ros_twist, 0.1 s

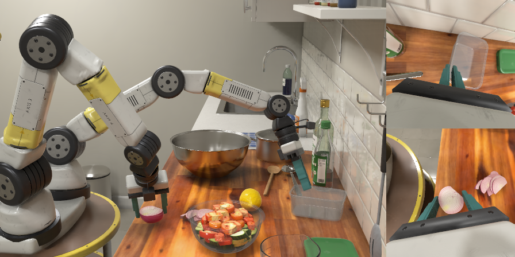R 398 -10 41, -5 51 -86, 96 26 10, 67. L 855 171 66, 37 -28 -88, -22 -95 21, 8. Camera 692 -1373 634, -12 96 -24, 99 12 -1

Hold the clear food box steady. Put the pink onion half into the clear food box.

right_twist: {linear: {x: 0.013, y: 0.006, z: 0.126}, angular: {x: -0.01, y: 0.02, z: -0.04}}
right_gripper: {position: 0.057}
left_twist: {linear: {x: 0.000, y: 0.000, z: 0.000}, angular: {x: 0.00, y: 0.00, z: 0.00}}
left_gripper: {position: 0.000}
